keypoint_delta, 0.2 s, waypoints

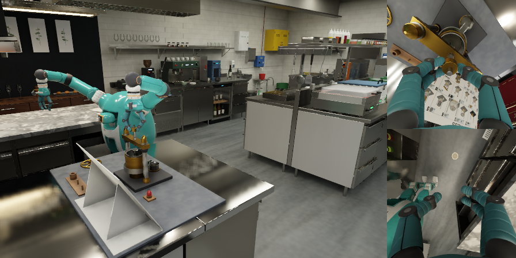R -1046 401 1784, 0 100 1, -90 0 43, 37, tips 0 -28 145, 12 26 147, -12 27 147. L -286 369 1192, -2 100 -5, 98 1 -22, 20, tips 0 18 145, 12 -20 146, -12 -18 146. Base. Camera 658, 0 30 95, 100 0 0

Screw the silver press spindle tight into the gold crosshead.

R500500500504499498496499502t500500500i500500500m500500500 L499501495479500498518500512t500477489i500522491m500518493 B500500500
